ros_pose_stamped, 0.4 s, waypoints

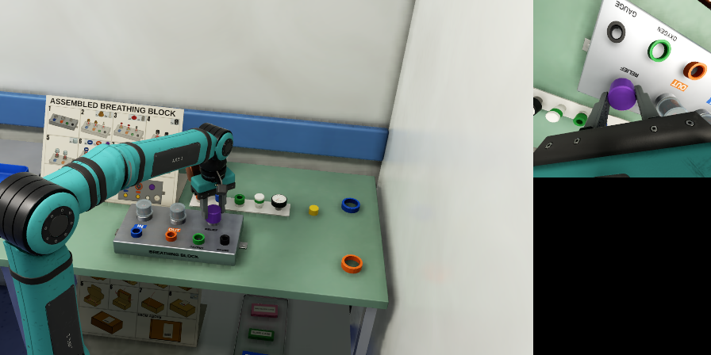R 489 -354 886, 0 0 -100, -39 92 0, 43. Base. Camera -713 -251 1845, 80 -17 -57, -16 -98 5
pose: {position: {x: 0.4889, y: -0.3544, z: 0.8863}, orientation: {x: -0.201, y: 0.980, z: -0.001, w: 0.000}}
gripper: {position: 0.0427}
base: {forward: 0.0000, left: 0.0000, turn_left: 0.000}

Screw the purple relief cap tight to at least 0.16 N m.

pose: {position: {x: 0.4889, y: -0.3544, z: 0.8867}, orientation: {x: 0.284, y: 0.959, z: -0.001, w: -0.001}}
gripper: {position: 0.0368}
base: {forward: 0.0000, left: -0.0001, turn_left: 0.000}
